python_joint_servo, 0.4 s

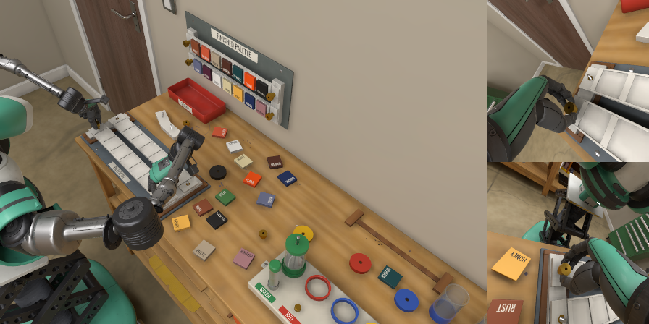R joints 124 50 -113 91 136 -101 -117, 453 -224 57, 0 0 -100, -91 42 0, 16, tips 14 31 124, 24 64 125, 6 60 123, -9 40 61, -21 39 55. L joints 144 52 -125 131 78 -96 126, 448 225 60, -1 0 -100, -58 -82 1, 16, tips 16 -31 124, 24 -63 125, 6 -62 125, -10 -40 61, -21 -39 55. Torso joints 163. Base. Camera 109 -972 1042, 46 51 -73, 74 -67 -1
right.servo_j([2.166, 0.872, -1.973, 1.580, 2.370, -1.758, -2.035])
right.gripper.move(0.016)
right.move_thumb(0.014, 0.031, 0.124)
right.move_index(0.024, 0.064, 0.125)
right.move_middle(0.006, 0.060, 0.123)
right.move_ring(-0.009, 0.040, 0.061)
right.move_little(-0.021, 0.039, 0.055)
left.servo_j([2.510, 0.912, -2.179, 2.293, 1.358, -1.674, 2.206])
left.gripper.move(0.016)
left.move_thumb(0.016, -0.031, 0.124)
left.move_index(0.024, -0.063, 0.125)
left.move_middle(0.006, -0.062, 0.125)
left.move_ring(-0.010, -0.040, 0.061)
left.move_little(-0.021, -0.039, 0.055)
torso.move(0.163)
base.move(0.000, 0.000, 0.000)

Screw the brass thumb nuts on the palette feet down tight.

right.servo_j([2.262, 1.198, -2.015, 1.833, 2.333, -1.281, -1.270])
right.gripper.move(0.001)
right.move_thumb(0.019, 0.054, 0.115)
right.move_index(0.022, 0.051, 0.121)
right.move_middle(0.006, 0.053, 0.121)
right.move_ring(-0.009, 0.041, 0.057)
right.move_little(-0.021, 0.040, 0.052)
left.servo_j([2.506, 1.398, -2.155, 2.440, 1.169, -1.238, 1.115])
left.gripper.move(0.002)
left.move_thumb(0.016, -0.045, 0.119)
left.move_index(0.023, -0.054, 0.123)
left.move_middle(0.006, -0.055, 0.122)
left.move_ring(-0.010, -0.040, 0.058)
left.move_little(-0.021, -0.040, 0.053)
